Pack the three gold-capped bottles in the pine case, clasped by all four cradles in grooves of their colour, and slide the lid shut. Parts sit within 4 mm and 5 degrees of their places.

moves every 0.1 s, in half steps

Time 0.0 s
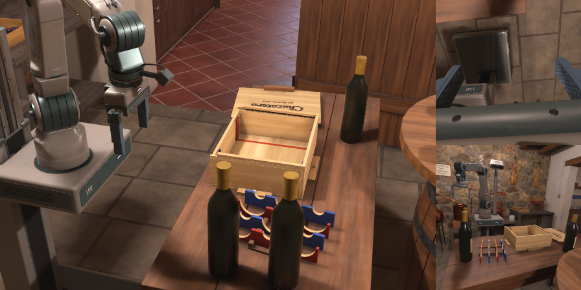C530 R454640496500600500472500404110e398568563

hold
B495500500
B484500500
B468500500
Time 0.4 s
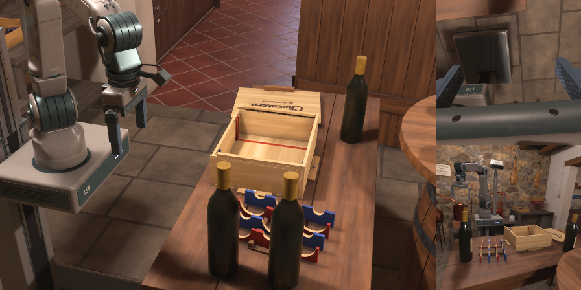C530 R451640497500600500472500404110e396568563

B453500500
B443500500
B439500500
B441500500
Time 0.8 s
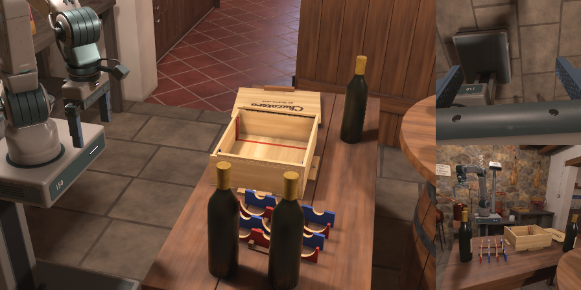C530 R429640503500600500472500404110e375568569

B449500500
B462500500
B479500500
B493500503
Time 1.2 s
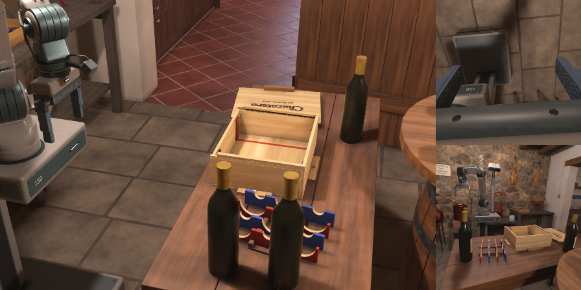C530 R415639507500600500472500404110e359568574

B501500511
B502500524
B501500538
R501500503 B500500550
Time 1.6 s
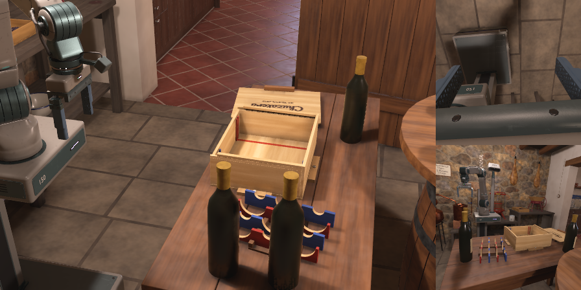C530 R422640513500600500479500402110e361568575

B499500559
B499500567
B500500574
B500500580
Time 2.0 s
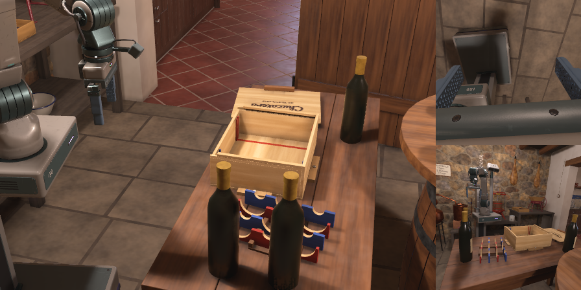C530 R435640531500600500497500400110e363568580

R502500501 B500500584
B500500586
R499498502 B500500585
B500500582
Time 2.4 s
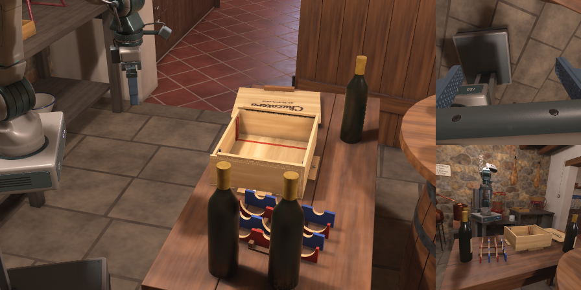C530 R447640557500600500521500402110e366568587

B500500576
B500500569
R501500498 B500500561
B500500551
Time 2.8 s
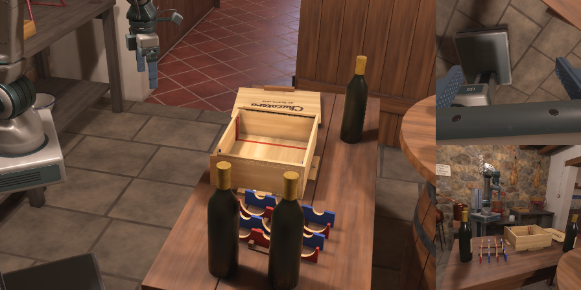C530 R452640578500600500539500408110e366568593

R499500497 B500500540
B500500527
B500500514
R501500498 B503500504
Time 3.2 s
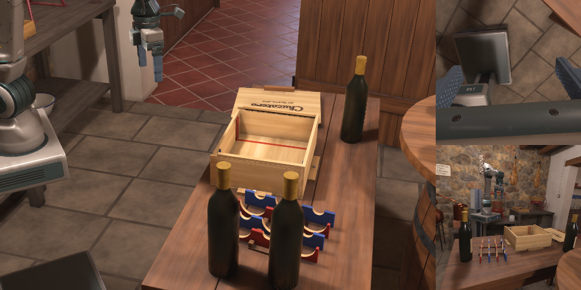C530 R453640586500600500545500411110e366568596

B511500500
B522500500
B534500502
B545500503
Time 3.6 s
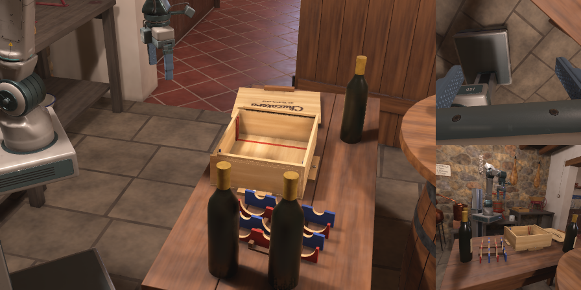C530 R461640591500600500545500411110e373568600

B554500505
B561500505
B566500506
R500500500 B571501506
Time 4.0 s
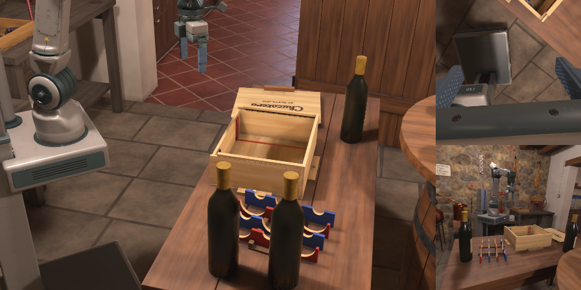C530 R484640604500600500546500411110e394568611

B573501507
B573501506
B570500504
B566500504
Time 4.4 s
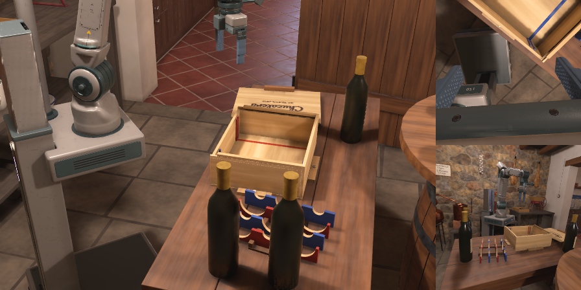C530 R509640620500600500548500412110e419568625

B560500504
B553500505
B544500504
B534500503
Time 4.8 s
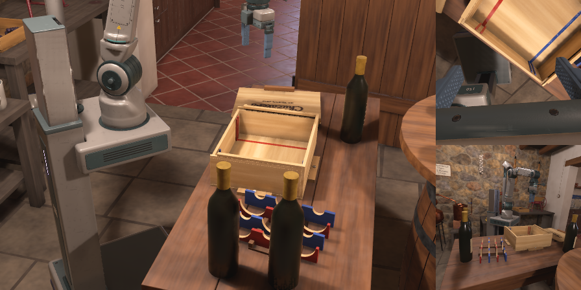C530 R527640631500600500549500413110e438568636

B522500502
B511500501
hold
hold
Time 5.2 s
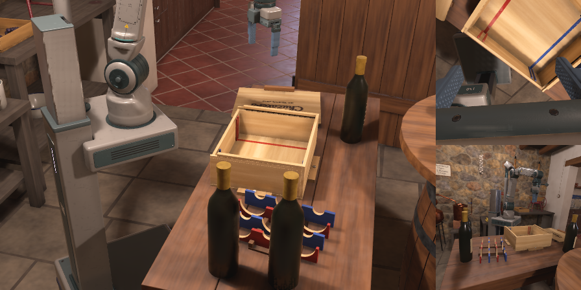C530 R531640633500600500549500413110e444568640

hold
hold
R504500487500508500497
R510500467500518500480
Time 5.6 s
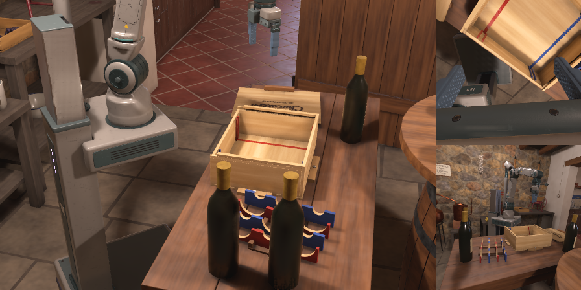C530 R531640632500600500546500411093e444568639

R518514435500528500500
R526532410500532500487
R531546397500532500500
R531550395500530500489
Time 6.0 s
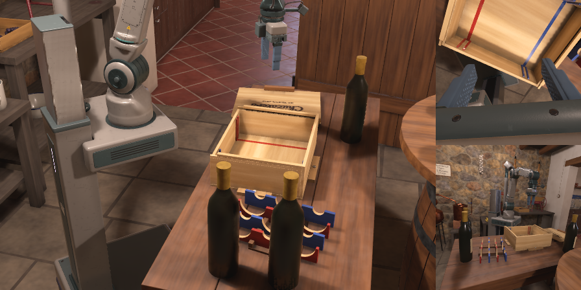C530 R535645617500600500529500404077e451570635

R531552397500528500500
R531554397500528500489
R532558398500528500500
R532558400498526499490
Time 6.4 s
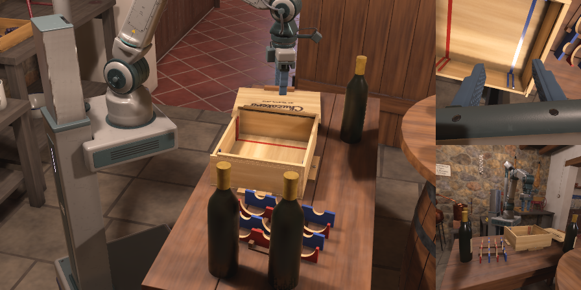C530 R542656596499600500509500400055e463575627

R529560401498524499500
R529560401498526499490
R529562401500526500500
R531562401501526498497
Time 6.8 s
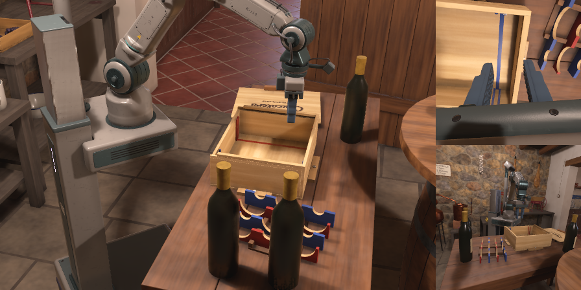C530 R548670573499600500489500401032e474584617

R528564402499524497500
R528566402498524499500
R529570405498524499500
R530572408500526500500
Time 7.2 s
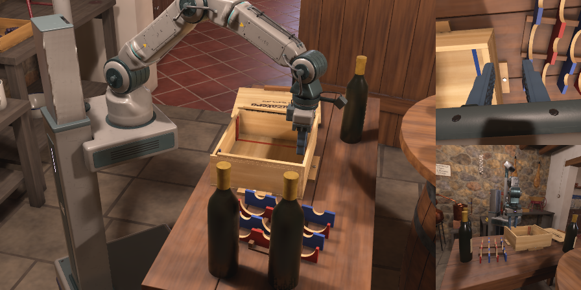C530 R554683554500600500473500404032e485597606

R524574414500526500500
R520572423498524499500
R514564444498516499500
R511548468499510497500
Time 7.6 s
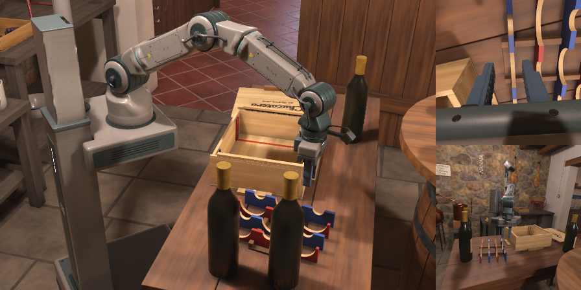C530 R558697540499600500459500409032e493613596

R505526489
hold
hold
hold
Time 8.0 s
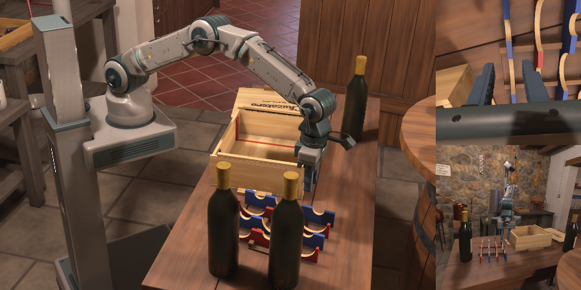C530 R558699539500600500458500409032e494615594

hold
R501518498
R499536497
R499554497501500503500
R499556497
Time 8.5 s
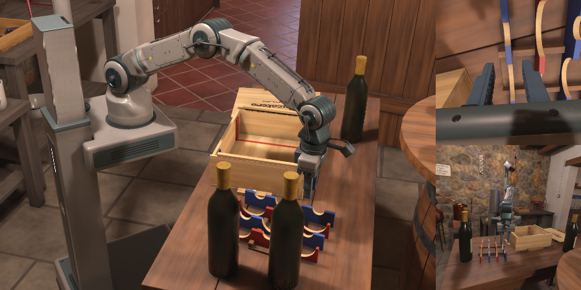C530 R558705539500600500458500409032e495618593

R498558499
R498552499
R500544500
R502534501
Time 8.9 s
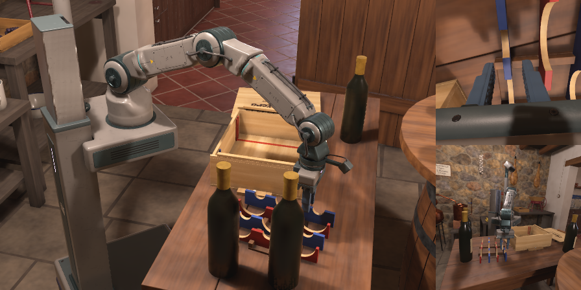C530 R558716539499600500458500409032e497623592

R500520500
R499508502
hold
R500498500500500500468
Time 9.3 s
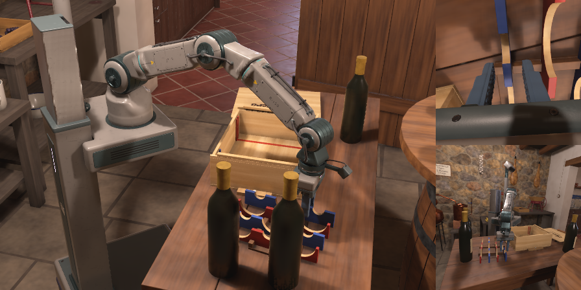C530 R558719539499600500458500409032e497624592

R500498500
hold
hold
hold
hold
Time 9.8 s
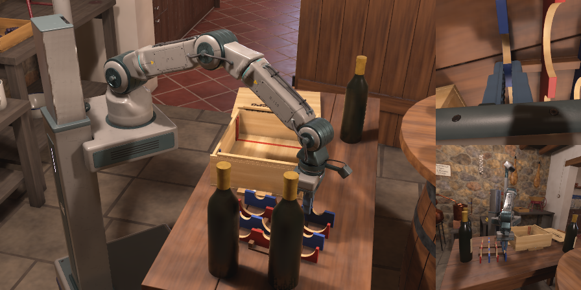C530 R558719539499600500458500409008e497624592

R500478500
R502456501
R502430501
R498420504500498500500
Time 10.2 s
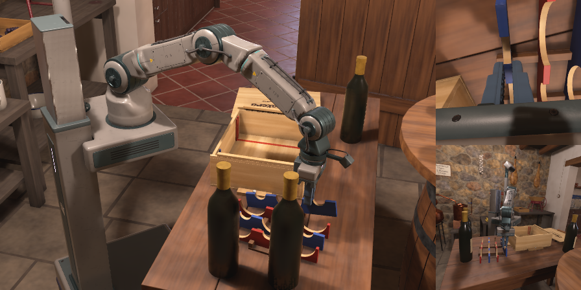C530 R558709539499600500458500409009e496621593

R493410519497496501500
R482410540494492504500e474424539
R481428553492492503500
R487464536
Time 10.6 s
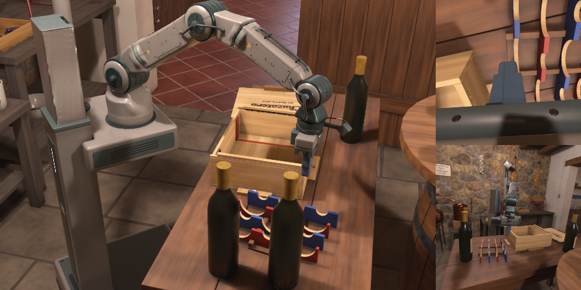C530 R555693547499600496462496407000e491607599

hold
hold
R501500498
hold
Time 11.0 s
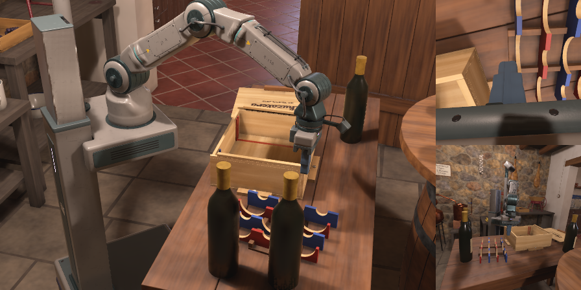C530 R555693547498600496462496407000e490605601

R501502498500500500510
R505510489503502499500
R512516479503504499525
R518524469505504498500
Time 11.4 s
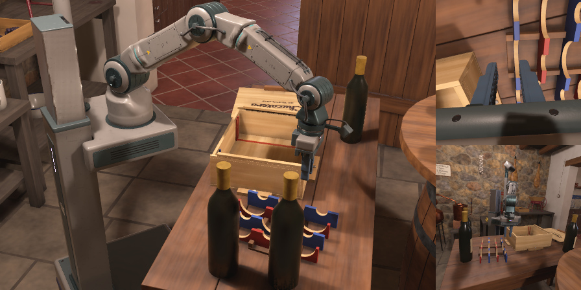C530 R557695544499600497461497408025e491608599

R519526465505506498507
R518522469
R513516478501504498500
R507508490501502498500
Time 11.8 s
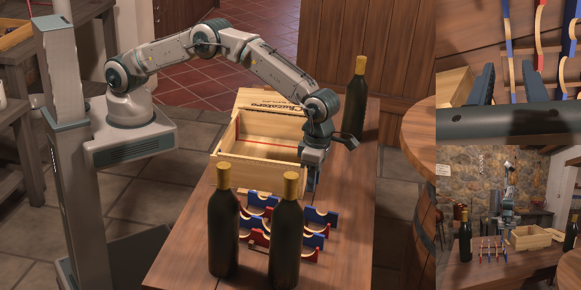C530 R560699539500600500458500409032e494617593

R502502496
hold
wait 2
R500502500
R500518500
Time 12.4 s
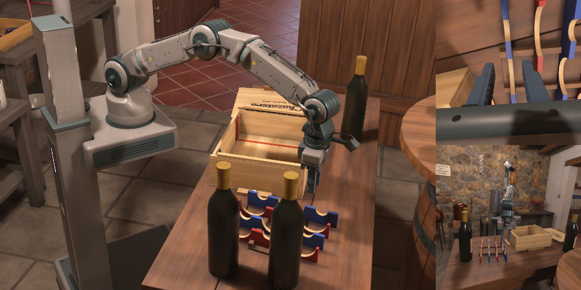C530 R560699538500600500458500409032e494618593

R500536500
R500550500500498500500
R500556500
R500558500
